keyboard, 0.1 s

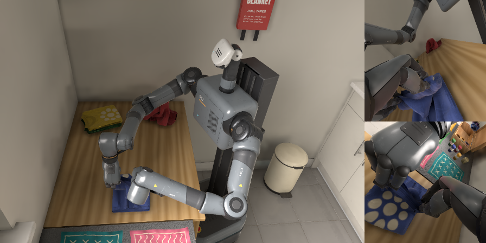R -211 1039 785, -3 94 34, 11 34 -93, 0, tips 17 33 124, 24 49 124, 6 49 125, -13 48 121. L -94 1040 798, -3 93 35, 11 36 -93, 0, tips 14 -37 124, 24 -52 125, 6 -52 125, -13 -47 121. Base. Camera 1156, 5 65 76, 100 -8 0

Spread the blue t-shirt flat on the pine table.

R> d1 f7 s8 i1 L> d1 f7 s8 i1
